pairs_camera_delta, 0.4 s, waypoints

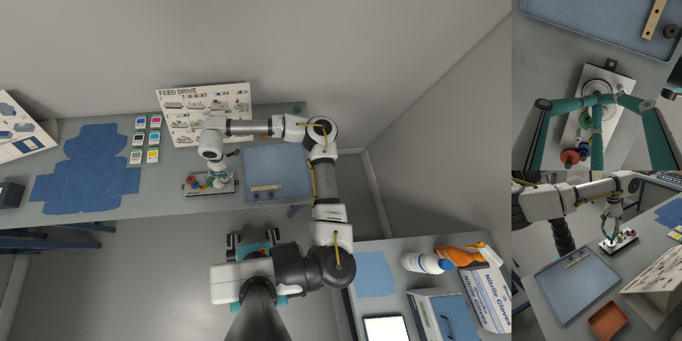R -148 20 953, 0 36 93, -11 93 -35, 0, tips 0 -4 200, 5 4 200, -6 4 200. Base. Camera 1790, 0 -36 -93

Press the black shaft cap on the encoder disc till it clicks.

position x=+0 y=+4 z=+12 thumb thumb_x=+0 thumb_y=+9 thumb_z=-3 index index_x=-10 index_y=-7 index_z=-5 middle middle_x=+10 middle_y=-6 middle_z=-4 | base forward=+0 left=+0 turn_left=+0.0
